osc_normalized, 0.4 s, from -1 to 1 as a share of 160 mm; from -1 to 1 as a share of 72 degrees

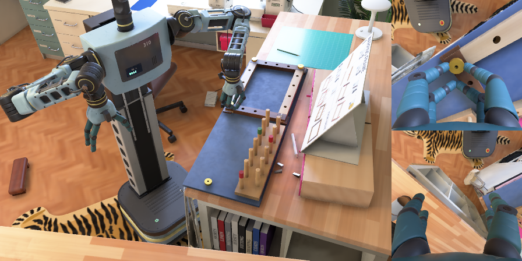R 401 -301 1218, 0 0 -100, 0 100 0, 112, tips 19 -66 131, 19 66 131, -19 66 131, -19 -66 131. L 345 271 971, -1 -1 -100, 7 100 -1, 21, tips 18 18 130, 19 -19 131, -19 -7 127, -19 5 127. Base. Camera 1314 -574 2049, -61 40 -69, 62 78 -9

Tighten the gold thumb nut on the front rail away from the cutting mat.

[0.000, 0.000, 0.000, 0.000, 0.000, 0.000, -1.00, 0.000, 0.000, 0.000, 0.000, 0.000, 0.000, 0.000, 0.000, 0.000, 0.000, 0.000, 0.000, -0.067, -0.078, 0.001, 0.000, 0.000, -0.708, 0.88, 0.000, 0.026, 0.014, 0.000, -0.032, 0.019, 0.000, -0.033, 0.013, 0.000, 0.031, 0.013, 0.000, 0.000, 0.000]
